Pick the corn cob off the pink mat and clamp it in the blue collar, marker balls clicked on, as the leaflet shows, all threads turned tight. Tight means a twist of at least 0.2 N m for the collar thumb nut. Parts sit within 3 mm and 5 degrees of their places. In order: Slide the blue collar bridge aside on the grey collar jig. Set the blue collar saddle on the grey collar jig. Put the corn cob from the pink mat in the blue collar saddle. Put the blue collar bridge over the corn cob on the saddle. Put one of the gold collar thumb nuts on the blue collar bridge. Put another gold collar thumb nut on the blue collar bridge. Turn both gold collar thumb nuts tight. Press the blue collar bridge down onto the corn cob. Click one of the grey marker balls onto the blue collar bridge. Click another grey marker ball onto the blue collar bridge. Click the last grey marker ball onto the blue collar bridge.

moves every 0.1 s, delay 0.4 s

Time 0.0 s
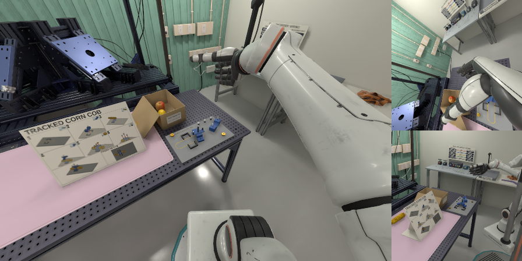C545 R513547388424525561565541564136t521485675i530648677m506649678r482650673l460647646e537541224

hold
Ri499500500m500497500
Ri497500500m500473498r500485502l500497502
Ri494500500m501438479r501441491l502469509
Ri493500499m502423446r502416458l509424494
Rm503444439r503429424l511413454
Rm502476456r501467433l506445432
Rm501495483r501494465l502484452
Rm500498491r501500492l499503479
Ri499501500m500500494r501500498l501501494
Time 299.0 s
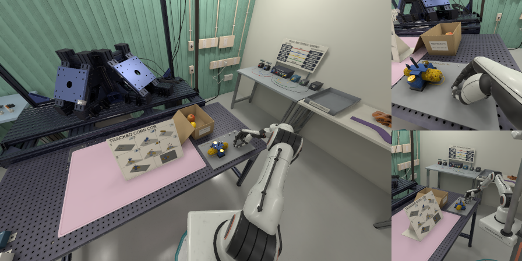C545 R583705411446578468456507590000t517556675i523587678m509564589r486560580l469560572e586601330

R500501498
hold
hold
hold
R499499499500500500500
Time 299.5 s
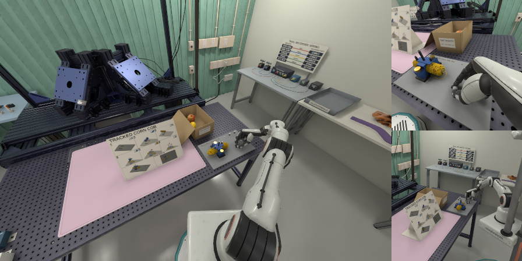C545 R587705411452578460442506581000t517556676i523587678m509564589r486561579l469560572e587616333

hold
hold
hold
R499499499500500500500
hold
hold
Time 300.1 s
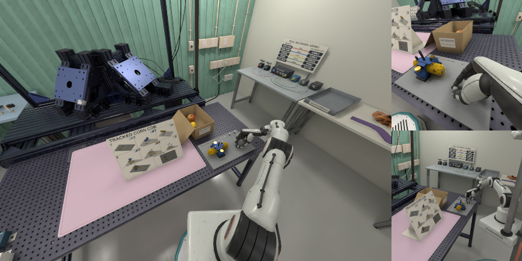C545 R587705411452578459442507581000t516556675i523587678m509564589r486561579l469560572e587617333

hold
Rt502508497i501490497
Rt500502499i500497499
Rt500499500i500501500
Rt500499500i500502500
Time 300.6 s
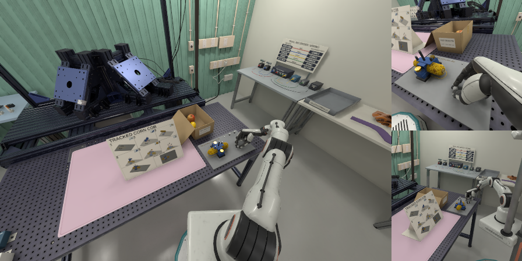C545 R587705410452578459442507581000t515556675i523587678m509564589r486561579l469560572e587617333

Rt500498500i500502500r501500500l499500500
Rt500497500i500502500
Rt501490500i499506500m500499503r500499502l500499502
Rt504483501i499508500m500498509r499499505l501499504
Rt505485501i499506500m500497511r499498505l502497508
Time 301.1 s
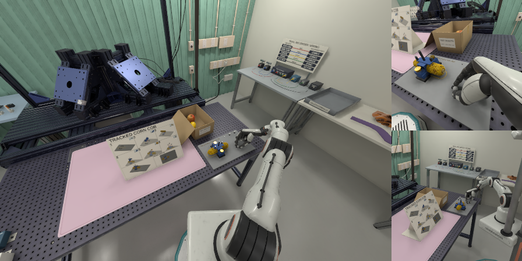C545 R587705411452578459442507581001t515555675i523589678m509564589r486561579l469560572e587617333

Rt504493501i499501500m499498510r500498509l501499504
Ri499498500m499500507r500499506l501498506
R499499499500502500500i499497500m500500503r500500505l501498504
R499499499500505500500m500501503r500500503l501498504
R499499498500509500500r500500503l501500503
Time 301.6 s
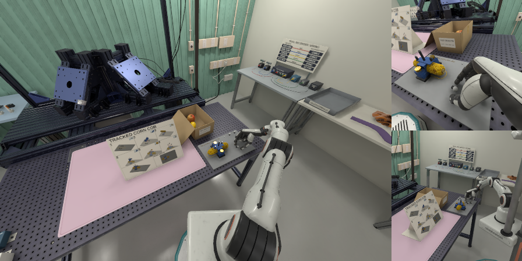C545 R587705410452578459442507581020t520538676i522597678m509561599r486559585l469557578e587617333

R500498498501513500500m500501502
R500498497501516500500r500499502
R500498497500516499500
R500499497500516499500
R500499497501517499500
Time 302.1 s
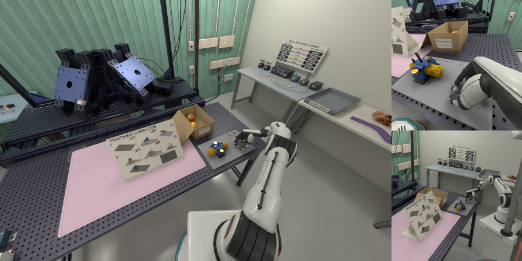C545 R586705410448577464450507586018t521538676i521595678m509562604r486558592l470555584e587611332

R500499497501517499500
R499498497500516499500
R499498497500515500500
R499499497500514500500
R499499497500510499500
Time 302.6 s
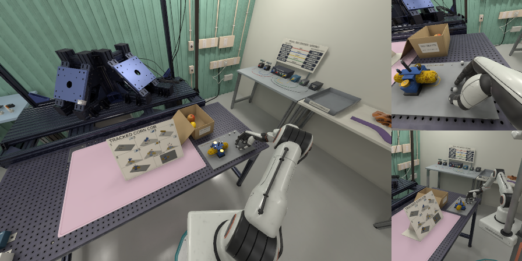C545 R586705410439578483480506598019t521538676i521595678m509562605r486557594l470556584e588593326

R499499498500506499500
hold
hold
hold
hold
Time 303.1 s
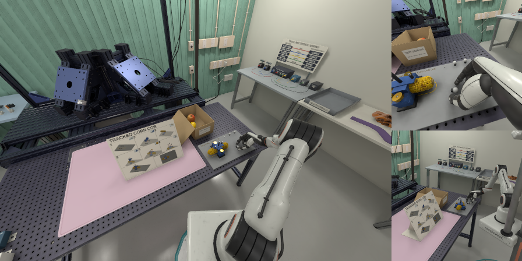C545 R586705410437578498504506600019t521538676i521595678m509562605r486557594l470556584e586582322

R500499501500495500500
R501499502500491500500
R501499502500489500500
R500499501500489501500
R500499500500493501500
hold
